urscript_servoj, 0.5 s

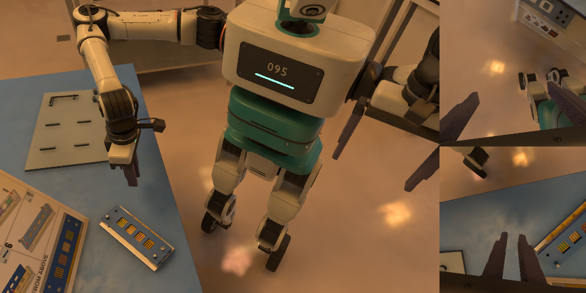R joints 92 56 -98 114 -92 83 117, 414 -246 66, 0 0 -100, 86 51 0, 20. L joints -1 124 39 127 -41 94 -128, 263 264 316, 0 0 -100, 0 -100 0, 128. Torso joints 391. Base. Camera 737 162 745, -61 -30 -74, -51 86 7
servoj([1.6037, 0.9855, -1.7131, 1.9952, -1.6034, 1.4541, 2.0490]) # right
rq_move(215) # right
servoj([-0.0179, 2.1614, 0.6886, 2.2232, -0.7118, 1.6392, -2.2339]) # left
rq_move(0) # left
set_torso([0.391])
set_base([0.000, 0.000, 0.0000])

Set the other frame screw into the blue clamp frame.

servoj([1.5920, 1.4166, -1.7072, 2.1650, -1.6344, 1.4776, 1.3027]) # right
servoj([-0.0184, 2.1620, 0.6883, 2.2252, -0.7135, 1.6379, -2.2329]) # left
set_base([0.000, 0.000, 0.0001])
